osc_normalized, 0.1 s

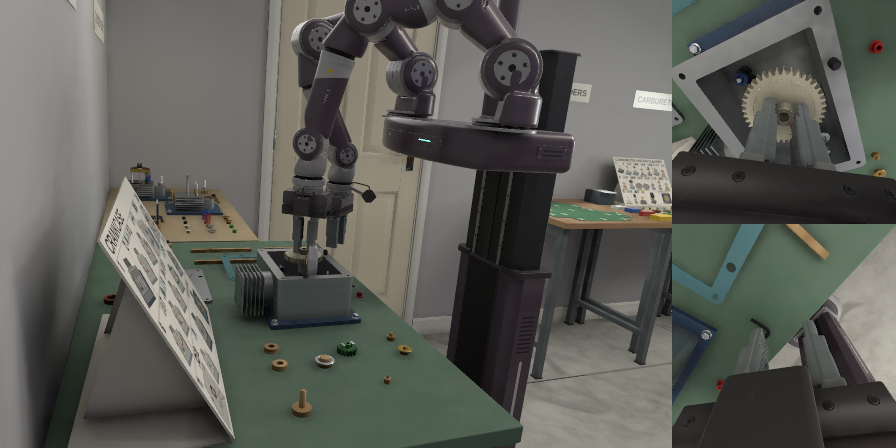R 228 -189 79, -1 0 -100, -68 -74 0, 38. L 369 -9 117, 0 0 -100, -83 55 0, 19. Base. Camera 699 1017 426, -35 -91 -23, -94 34 8

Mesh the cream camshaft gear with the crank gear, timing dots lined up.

[0.000, 0.000, 0.000, 0.000, 0.000, 0.000, 0.20, -0.001, 0.001, -0.042, 0.000, 0.000, 0.000, 1.00, 0.000, 0.000, 0.000]
